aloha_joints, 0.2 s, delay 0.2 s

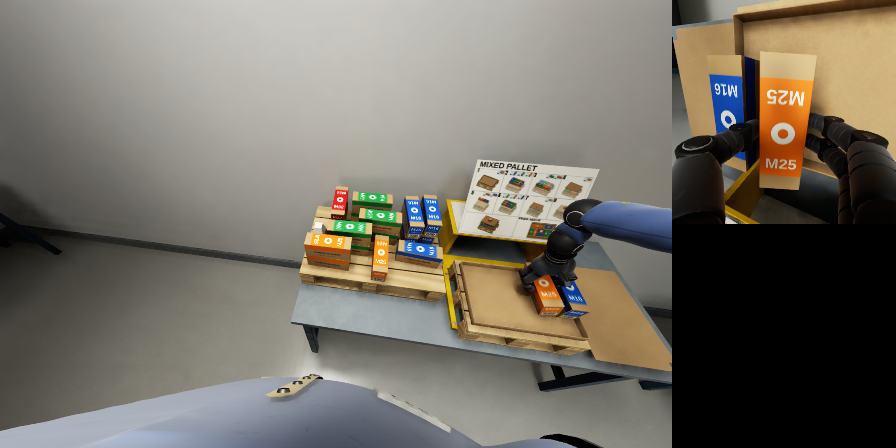R joints 89 62 -123 94 -66 -21 30, 670 -657 184, 2 -35 -94, -5 94 -35, 54, tips 0 -40 177, 15 37 178, -15 37 178. Torso joints 904. Base. Camera 131 6 996, 63 13 -76, 20 -98 -1
[1.559, 1.084, -2.146, 1.643, -1.159, -0.366, 0.527, 0.35, 0.000, -0.040, 0.177, 0.015, 0.037, 0.178, -0.015, 0.037, 0.178, 0.904, 0.000, 0.000, 0.000]

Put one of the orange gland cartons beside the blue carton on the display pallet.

[1.577, 1.088, -2.151, 1.659, -1.171, -0.363, 0.538, 0.48, 0.000, -0.053, 0.176, 0.015, 0.050, 0.178, -0.015, 0.051, 0.178, 0.903, 0.000, 0.000, 0.000]
